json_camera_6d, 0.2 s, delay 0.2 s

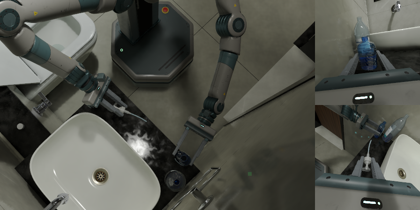R -144 19 1285, 60 53 60, -35 85 -40, 28. L 105 218 1319, -52 84 -16, -85 -51 9, 69. Camera 2257, 1 -18 -98
{"right": {"position": [-0.144, 0.019, 1.285], "rotation": [0.723, -0.030, -0.690, -0.346, 0.849, -0.400], "gripper": 0.028}, "left": {"position": [0.105, 0.218, 1.319], "rotation": [0.010, -0.180, -0.984, -0.853, -0.514, 0.086], "gripper": 0.069}}

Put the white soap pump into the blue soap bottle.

{"right": {"position": [-0.095, 0.059, 1.209], "rotation": [0.823, -0.419, -0.383, 0.083, 0.756, -0.649], "gripper": 0.020}, "left": {"position": [0.095, 0.209, 1.321], "rotation": [0.011, -0.180, -0.984, -0.853, -0.515, 0.084], "gripper": 0.060}}
